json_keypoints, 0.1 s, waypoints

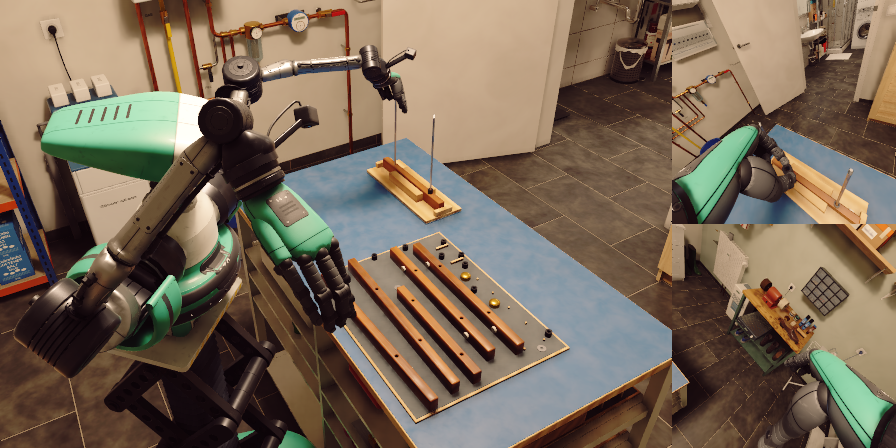R 430 -321 594, 0 1 -100, 88 -48 -1, 96, tips 15 -12 123, 21 106 124, 4 106 125, -13 107 122, -28 104 102. L 317 765 320, 37 6 -93, 18 -98 0, 2, tips 17 -35 124, 16 -61 125, 7 -44 64, -10 -42 57, -22 -41 52. Base. Camera 646 -847 1096, -26 77 -58, 95 29 -5
{"right": {"points": [430.6, -321.8, 714.1, 379.3, -293.4, 594.4, 481.1, -349.0, 593.8], "thumb": [15.0, -12.0, 123.1], "index": [21.1, 105.6, 124.2], "middle": [4.0, 106.3, 125.3], "ring": [-12.5, 106.7, 121.6], "little": [-28.1, 104.4, 102.2]}, "left": {"points": [272.5, 757.7, 431.0, 318.6, 754.2, 319.7, 314.6, 776.2, 319.6], "thumb": [16.6, -35.4, 124.2], "index": [15.7, -61.1, 125.2], "middle": [6.9, -44.2, 64.3], "ring": [-10.4, -42.3, 57.2], "little": [-21.8, -41.0, 52.2]}, "base": [0.0, 0.0, 0.000]}

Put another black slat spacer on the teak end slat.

{"right": {"points": [430.4, -321.9, 713.5, 379.1, -293.6, 593.8, 481.0, -349.0, 593.2]}, "left": {"points": [253.2, 782.2, 443.4, 298.5, 779.2, 331.8, 295.1, 799.5, 331.8], "thumb": [17.9, -42.4, 122.1], "index": [16.4, -54.8, 123.2], "middle": [6.8, -44.2, 65.1], "ring": [-9.7, -41.7, 57.6], "little": [-21.2, -40.2, 52.9]}, "base": [0.1, 0.4, 0.000]}
